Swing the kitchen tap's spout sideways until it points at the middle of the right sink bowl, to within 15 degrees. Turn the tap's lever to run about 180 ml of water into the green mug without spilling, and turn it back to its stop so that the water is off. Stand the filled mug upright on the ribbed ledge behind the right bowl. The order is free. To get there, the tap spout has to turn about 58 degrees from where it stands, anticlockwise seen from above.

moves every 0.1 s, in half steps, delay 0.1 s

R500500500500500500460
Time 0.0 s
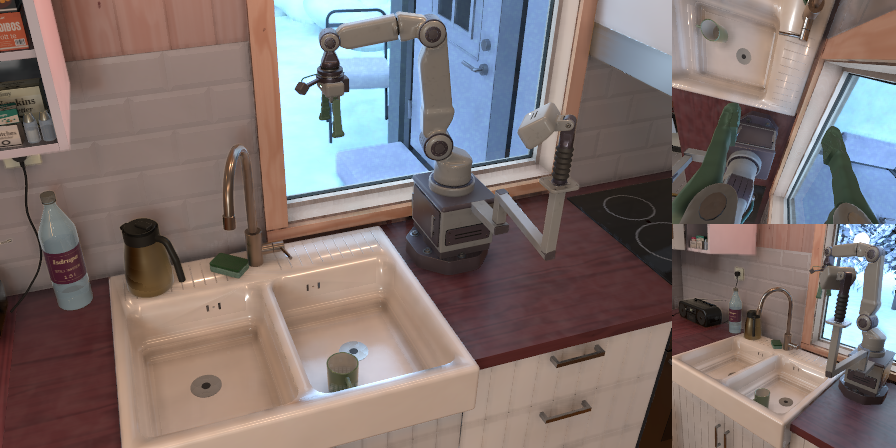C532 R493681666500600500469500595100

R495502493499498503500
R490504482499496507500
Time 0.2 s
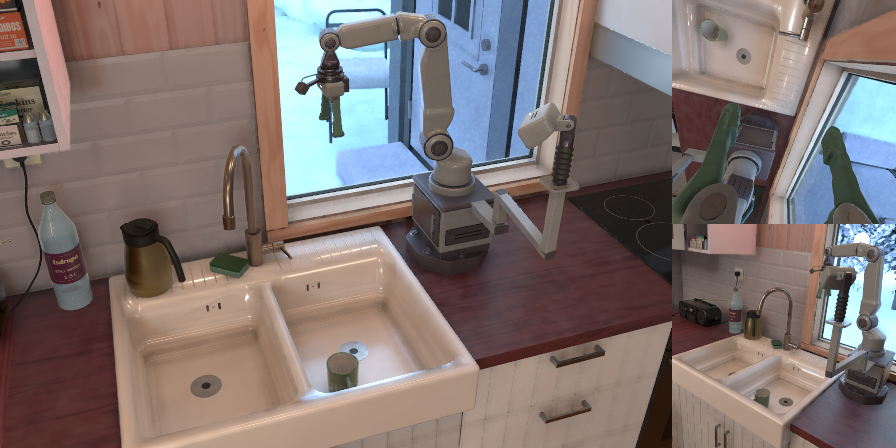C532 R492681665499600500468500595090

R479508466498492512500
R464514446496488521500
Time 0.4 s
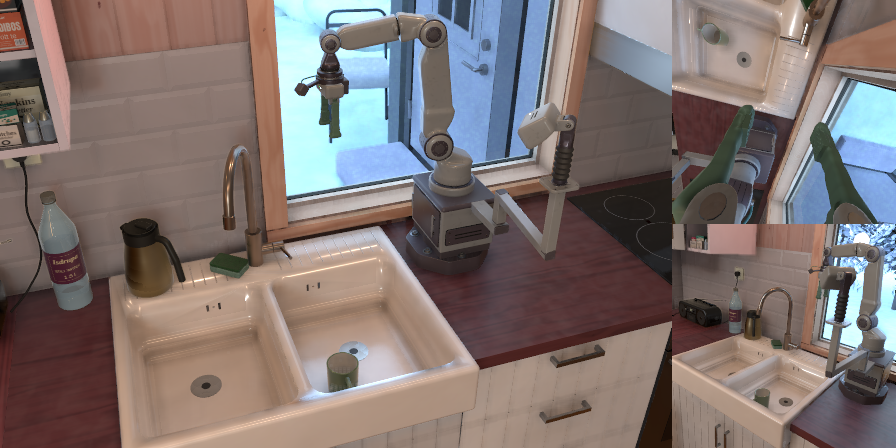C532 R490682662495600499466499594060

R453520426495486528500
R446520414492486532500
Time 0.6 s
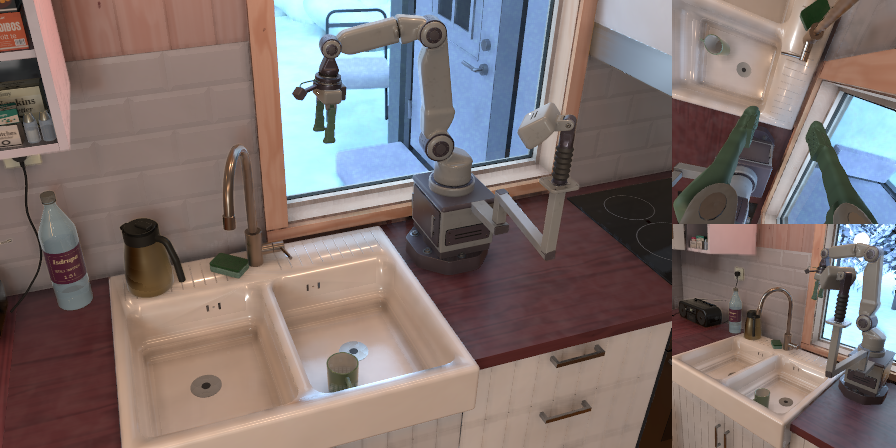C532 R485684654485599497461497592060

R444520409488486533500
R443522407486488532500
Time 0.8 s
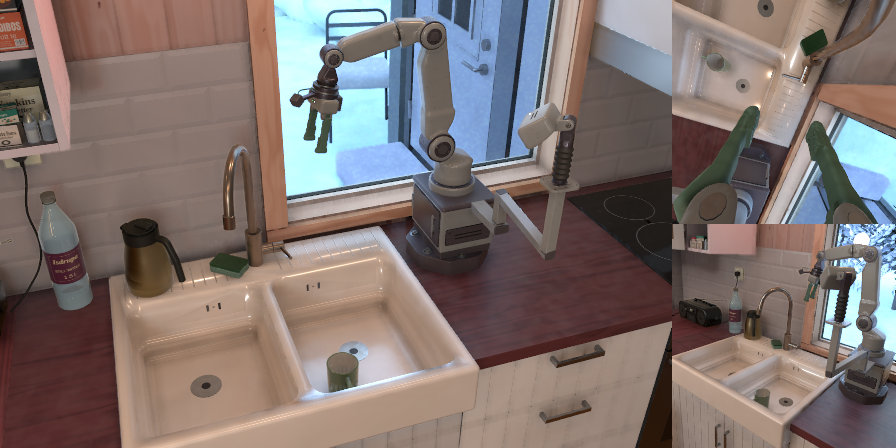C532 R479686645474596492457496590060

R444522409484488533500
R444520409484490533500
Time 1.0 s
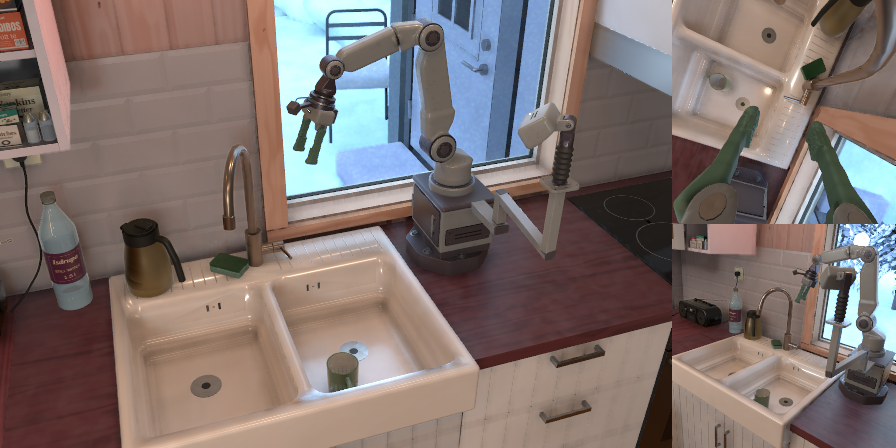C532 R473689635463592486453495588060

R440522410481492532500
R437526414480494530500
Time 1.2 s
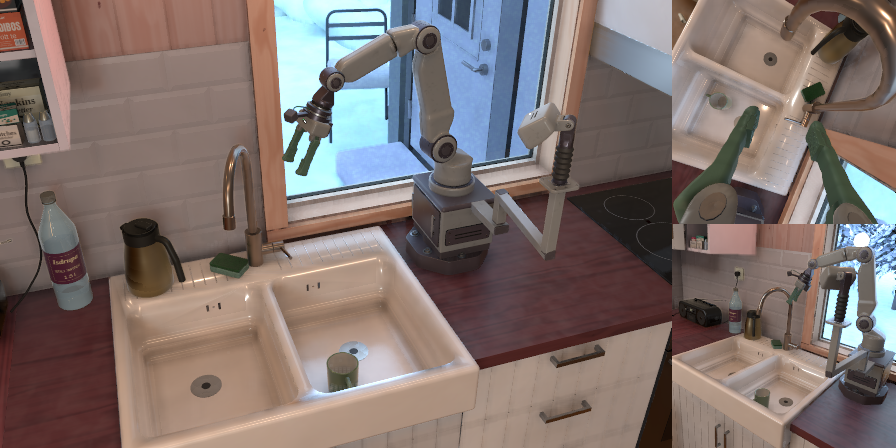C532 R467691625454586479451495587060

R432530422480496530500
R425536432480500530500
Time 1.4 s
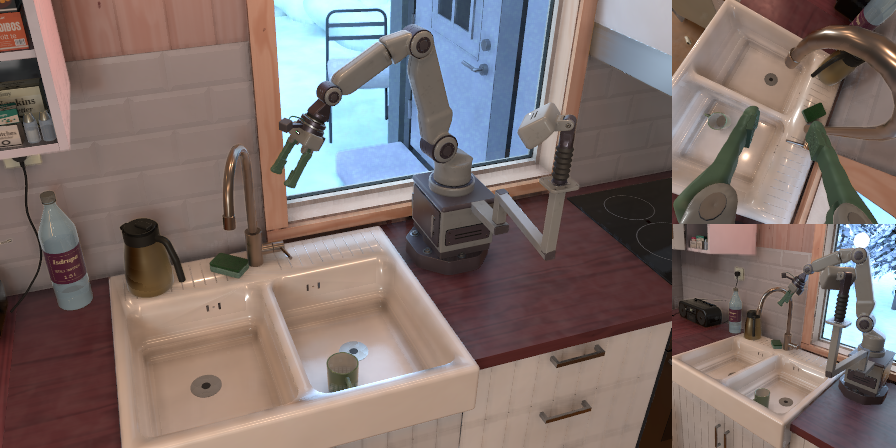C532 R460694616445579472450496587060

R421544447479502528500
R417548459481504526500
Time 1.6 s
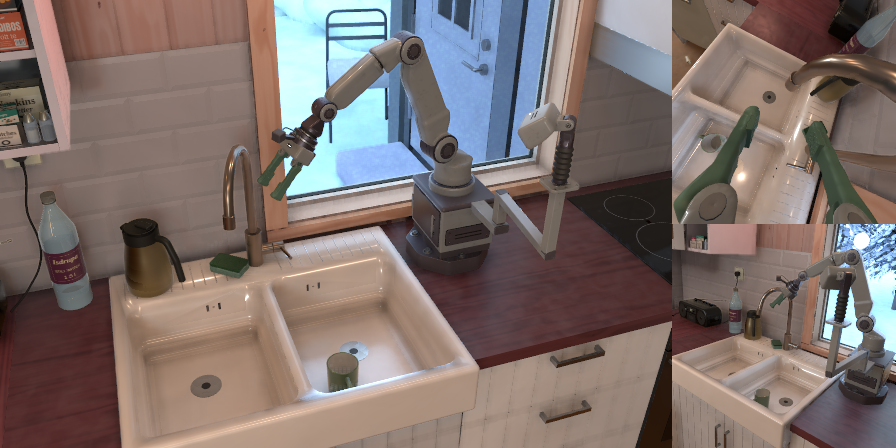C532 R452699610438571467451497587060

R426544475483506522500
R444534487487506516500
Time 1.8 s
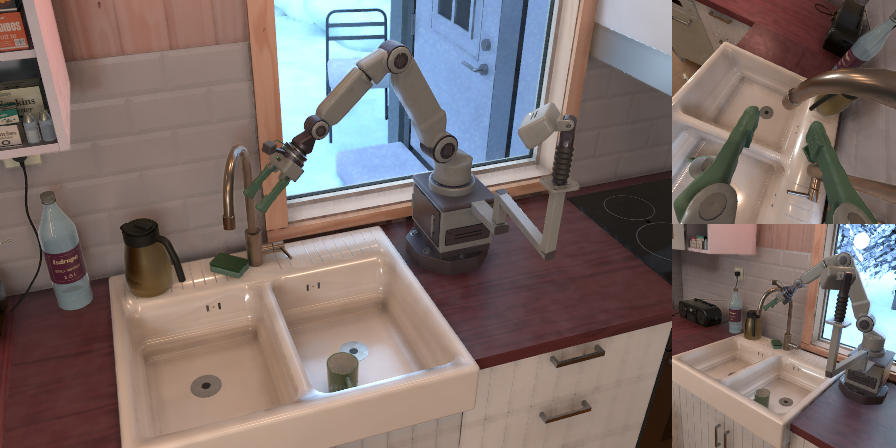C532 R444704607431563464453499588060

R465524495491504510500
R482512499
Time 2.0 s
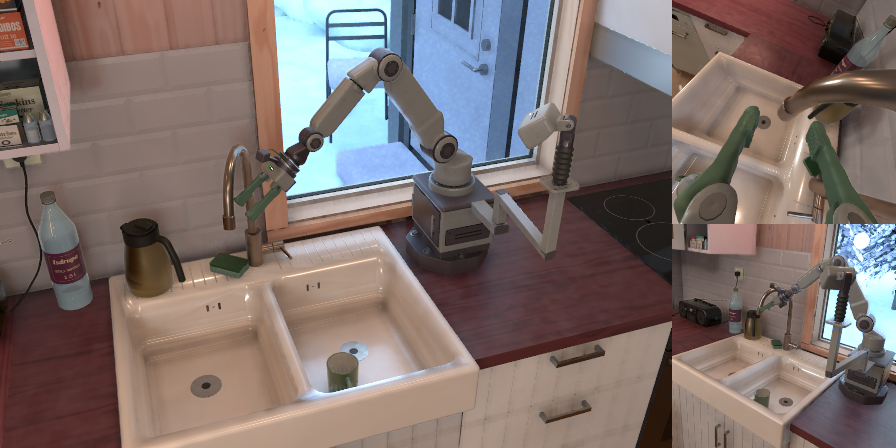C532 R440706606429560463455500589060

hold
R496500502
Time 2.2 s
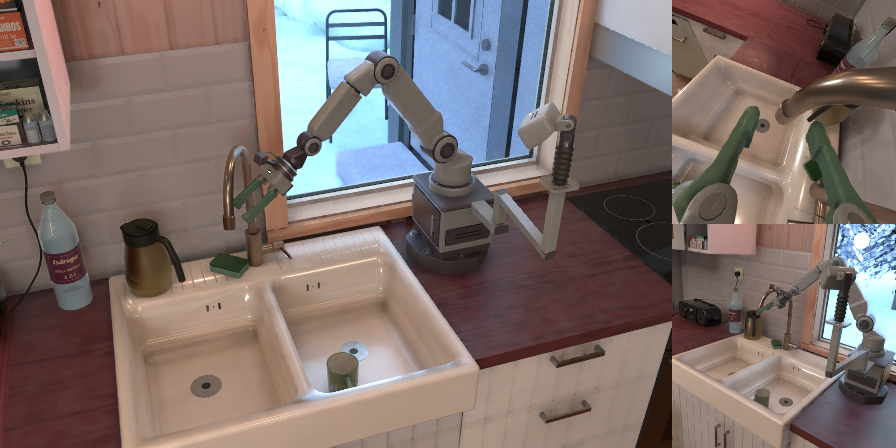C532 R439707606428559463455500589060

hold
hold
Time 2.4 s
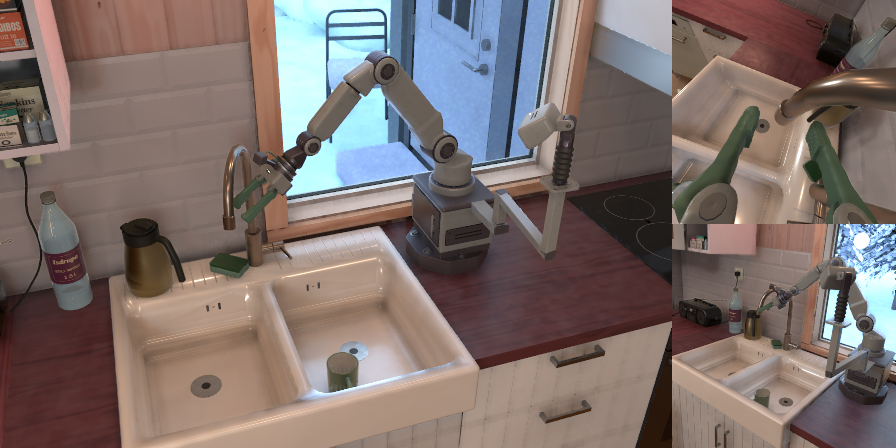C532 R439707606428559463455500589060

R500502500
R492506497
R482514493
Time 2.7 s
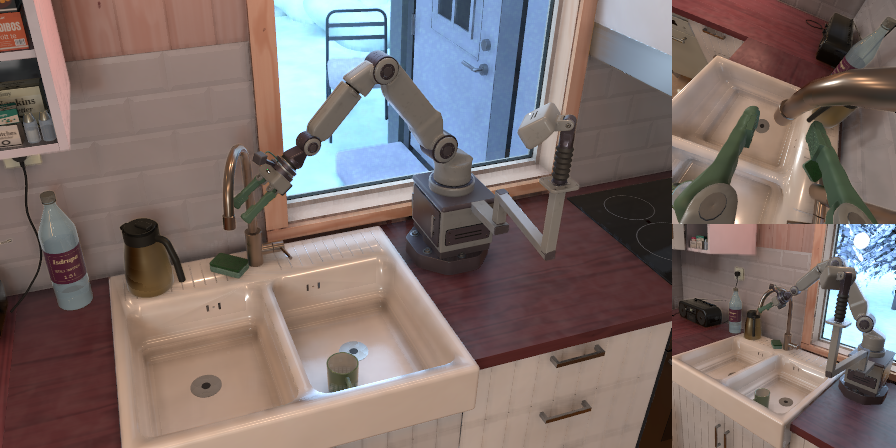C532 R438707606428559463455500589060

R468524486
R460530482500502500480
